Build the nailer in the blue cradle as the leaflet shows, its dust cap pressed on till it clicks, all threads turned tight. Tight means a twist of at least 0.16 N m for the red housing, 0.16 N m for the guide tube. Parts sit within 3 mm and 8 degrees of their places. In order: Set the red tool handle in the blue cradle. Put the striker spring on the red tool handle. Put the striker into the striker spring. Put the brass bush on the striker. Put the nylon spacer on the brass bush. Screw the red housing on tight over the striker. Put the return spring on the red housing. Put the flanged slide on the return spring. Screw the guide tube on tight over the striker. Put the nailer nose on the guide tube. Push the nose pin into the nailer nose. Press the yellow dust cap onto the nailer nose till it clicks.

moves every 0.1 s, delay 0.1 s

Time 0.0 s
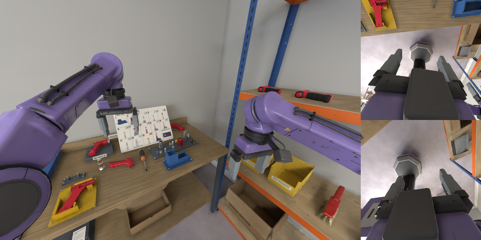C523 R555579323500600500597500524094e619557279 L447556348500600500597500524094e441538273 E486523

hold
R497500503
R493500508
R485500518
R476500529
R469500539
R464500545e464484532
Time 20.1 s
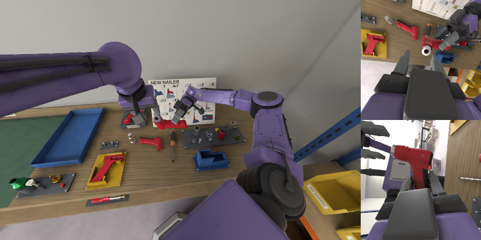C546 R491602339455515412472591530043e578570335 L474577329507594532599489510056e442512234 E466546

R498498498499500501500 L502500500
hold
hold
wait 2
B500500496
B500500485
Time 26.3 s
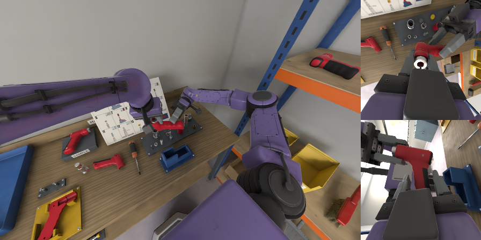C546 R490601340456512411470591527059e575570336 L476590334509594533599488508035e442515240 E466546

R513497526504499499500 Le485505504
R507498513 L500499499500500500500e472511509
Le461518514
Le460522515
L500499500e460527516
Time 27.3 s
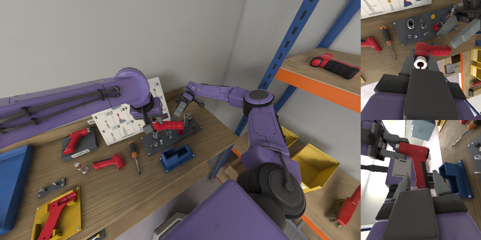C546 R494600349457517411470590531059e572570337 L476590333508594533599488509035e420531249 E466546

R509503514527491496500 L516517482489487500500
R510504516528490496500 L518522480487484500500
R510504517528490495500 L517525480486483500500
R509504518528490495500 L515527482486482500500e521505511
R509503518528491495500 L514528483486483500500e519510513
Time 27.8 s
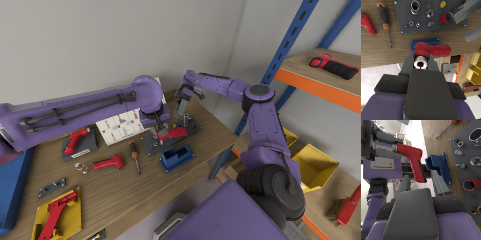C546 R498602355470549418469576557059e569564337 L482598327503598519595492529035e426532253 E466546

R509503518528491496500 L512528485487484500500e516512513
R509503519528491496500 L511524488489486500500e514511511
R509502520529490495500 L507517491492490500500
R509502521529490495500 L504509495
R508501520529490495500 L501503498499498500500
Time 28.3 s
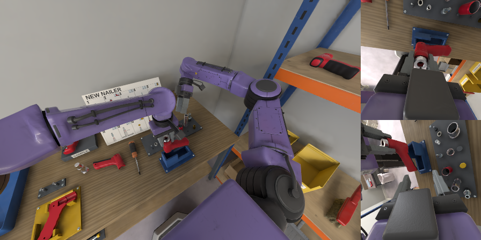C546 R502603363484580443463549579059e571559336 L487608321500600501586500551035e433536258 E466546

R508501520528491496500
R508501521528491496500
R509501522528491496500e513503496
R508500520526491496500e513504496
R506500517522493496500e510504497
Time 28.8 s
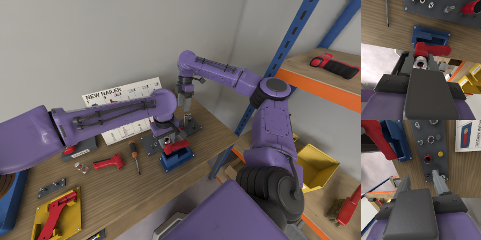C546 R505604372495598479454517587059e575557334 L487610321499600500585501552035e434536258 E466546

R504500511515495497500e507503498
R502500506
R501500502503499499500
hold
hold
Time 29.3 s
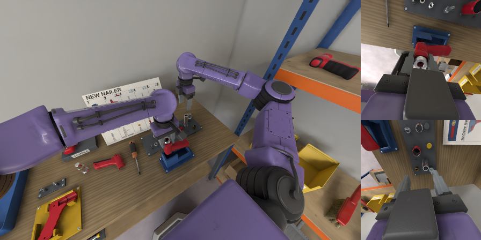C546 R507604377500600500448500585059e578559333 L487610321499600500585500552035e434536259 E466546

hold
L500498499
hold
R500500499
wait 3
L500506500500500499500
L500514501501500498500
L500523500
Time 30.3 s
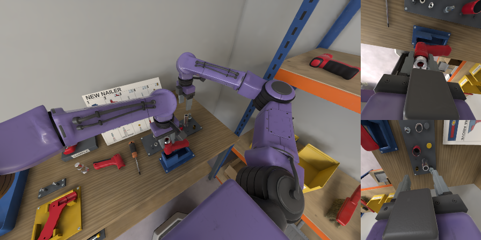C546 R507604377500600500448500585059e578559333 L487610321500600500585500552035e434536258 E466546

R500500499 L499527500e496512506
L500529499e498513507
L500528500e499513507
L500523500e500510506
L500518500
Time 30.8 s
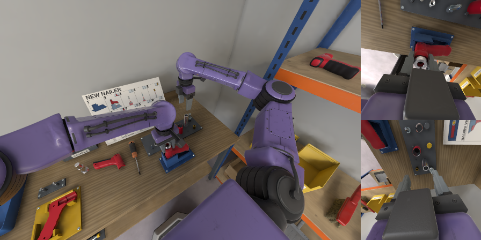C546 R507604377500600500448500585059e578559333 L487621321501600501585499552035e433541261 E466546

L501517500
L502518501
L502519501
R501502504
hold
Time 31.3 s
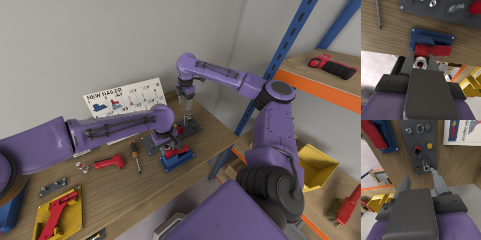C546 R507604377500600500448500585059e578559334 L487623322502600502585497552036e432542263 E466546

hold
L503511501
L503503501
L503492501
L503481501e504494498
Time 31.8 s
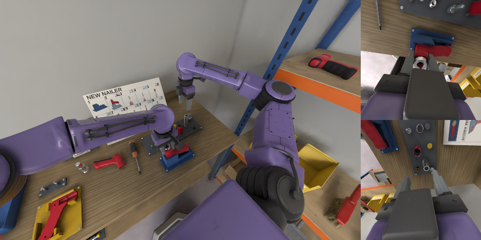C546 R508604377500600500448500585059e579559334 L487623322502600503585497552035e433541262 E466546

L503471501e502491495
L500466499e499489494
L498471499502503501500e500488493
R498499499 L497478501504506503500e501489494
L499489502504506503500
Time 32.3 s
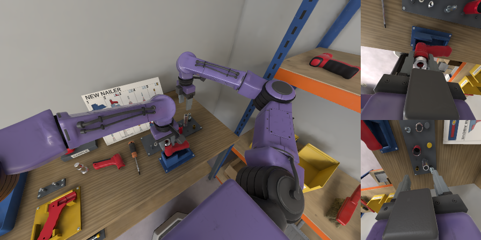C546 R507603377500600500448500585059e578559333 L487613321501600501586499552035e433537259 E466546

hold
R501500500 L500498501
hold
R500500499
hold
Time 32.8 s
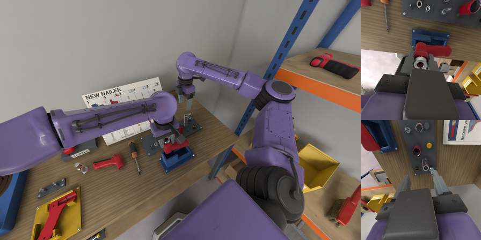C546 R507604377500600500448500585059e578559333 L487610322498600504588500547035e434536258 E466546

hold
L501506498498497500500
L501513497497494499500
L501522497
L500526499
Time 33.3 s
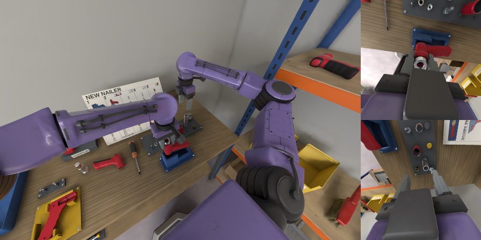C546 R507604377500600500448500585059e578559333 L487613321498600502586501551035e434536259 E466546

L500528500e499513508
L500528500
L500523499
L500518499
L500513500500500500500
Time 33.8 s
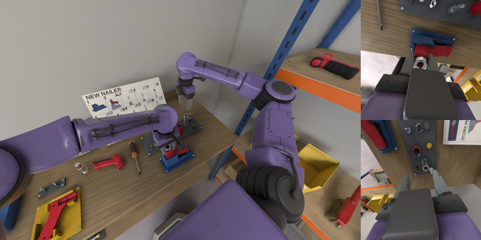C546 R507604377500600500448500585059e578559333 L487625321498600501586501552035e435541262 E466546

L501510500
L500506500
hold
hold
L500500500
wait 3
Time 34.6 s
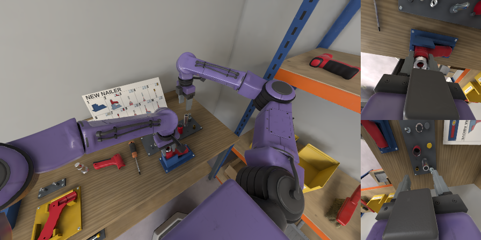C546 R507604377500600500448500585059e578559333 L487628321498600501586501552035e435543263 E466546

R496500496500500500497 L500500500500500500520
R490503492 L500499500
R480512483500500500491 L500493499
R471522477500500500484 L498483498
R465531471 L493468495
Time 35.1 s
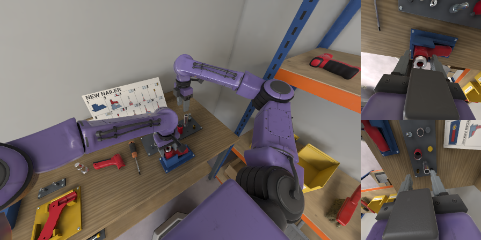C546 R505605374500600500448500585049e577559333 L487627321498600501586501552055e435543262 E466546

R463536469500500500491 L485456490e483477483
R463538468e480509509 L472455482e470474475
R463539469 L459461474e460474468
R464541470 L449470468e454477462
R464542471 L444475465e452481458
